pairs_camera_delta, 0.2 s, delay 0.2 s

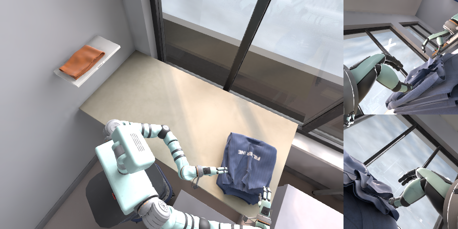R 491 418 928, 31 -47 83, 16 -83 -53, 49, tips 13 8 104, 18 70 105, 3 71 105. L 280 324 969, 82 19 54, -56 43 71, 50, tips 12 -8 104, 18 -71 105, 3 -71 105. Base. Camera 1151, -3 -46 -89

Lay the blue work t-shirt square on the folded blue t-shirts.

R: position x=+1 y=-3 z=+3 rotation rx=+0.0 ry=+0.1 rz=+0.1 grip=+1 thumb thumb_x=+0 thumb_y=+0 thumb_z=+0 index index_x=+0 index_y=+0 index_z=+0 middle middle_x=+0 middle_y=-1 middle_z=+0 | L: position x=+9 y=+2 z=+1 rotation rx=+0.3 ry=-2.0 rz=+2.2 grip=+1 thumb thumb_x=+0 thumb_y=+0 thumb_z=+0 index index_x=+0 index_y=+0 index_z=+0 middle middle_x=+0 middle_y=-1 middle_z=+0
